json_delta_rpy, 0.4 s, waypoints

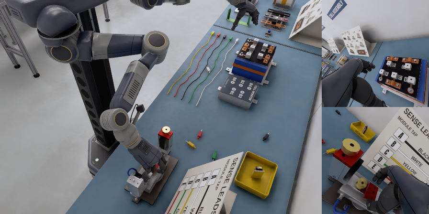R 475 -267 86, 0 0 -100, 99 13 0, 48, tips 16 17 124, 23 81 125, 6 80 125, -10 40 65, -21 39 58. L 441 510 231, 8 1 -100, -59 -81 -6, 96, tips 15 12 123, 21 -106 124, 4 -106 125, -13 -107 122, -28 -104 102. Base. Camera 754 -587 902, -38 52 -76, 81 59 -1

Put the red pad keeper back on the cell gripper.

{"right": {"position": {"x": -0.5, "y": 0.0, "z": -8.3}, "rotation": {"roll": -0.1, "pitch": 0.0, "yaw": 0.0}, "grip": 0.59, "thumb": {"thumb_x": -0.4, "thumb_y": -6.4, "thumb_z": 0.3}, "index": {"index_x": 0.0, "index_y": 1.0, "index_z": 0.0}, "middle": {"middle_x": 0.0, "middle_y": 2.2, "middle_z": 1.3}, "ring": {"ring_x": -0.1, "ring_y": -0.7, "ring_z": 0.9}, "little": {"little_x": 0.2, "little_y": 0.0, "little_z": 1.9}}, "left": {"position": {"x": 0.0, "y": -0.4, "z": 0.2}, "rotation": {"roll": 0.0, "pitch": -0.1, "yaw": 0.0}}, "base": {"forward": 0.3, "left": 0.3, "turn_left": 0.0}}
